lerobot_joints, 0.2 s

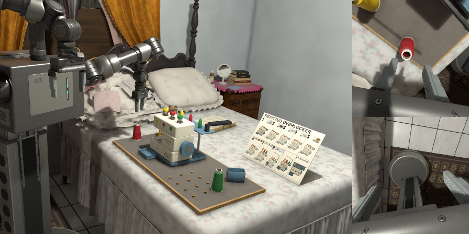R joints 161 14 -123 117 -45 56 -164, 371 -109 1223, 0 0 -100, 0 -100 0, 110. L joints 133 59 82 103 56 14 -73, 19 717 907, 0 -1 -100, 8 -100 1, 43. Torso joints 705. Base. Camera 1323 -886 1529, -51 80 -30, 83 56 7
{"right_j1.pos": 161.2, "right_j2.pos": 14.1, "right_j3.pos": -122.8, "right_j4.pos": 117.0, "right_j5.pos": -44.5, "right_j6.pos": 55.7, "right_j7.pos": -164.0, "right_grip.pos": 100, "left_j1.pos": 132.9, "left_j2.pos": 59.3, "left_j3.pos": 82.3, "left_j4.pos": 102.7, "left_j5.pos": 56.2, "left_j6.pos": 14.0, "left_j7.pos": -73.1, "left_grip.pos": 40, "t1.pos": 704.7, "forward.pos": 0.0, "left.pos": 0.0, "turn_left.pos": 0.0}

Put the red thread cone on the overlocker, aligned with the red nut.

{"right_j1.pos": 161.2, "right_j2.pos": 14.0, "right_j3.pos": -122.9, "right_j4.pos": 116.9, "right_j5.pos": -44.6, "right_j6.pos": 55.8, "right_j7.pos": -164.1, "right_grip.pos": 100, "left_j1.pos": 133.7, "left_j2.pos": 64.3, "left_j3.pos": 86.5, "left_j4.pos": 100.3, "left_j5.pos": 50.6, "left_j6.pos": 11.2, "left_j7.pos": -63.0, "left_grip.pos": 40, "t1.pos": 704.5, "forward.pos": 0.0, "left.pos": 0.0, "turn_left.pos": 0.0}
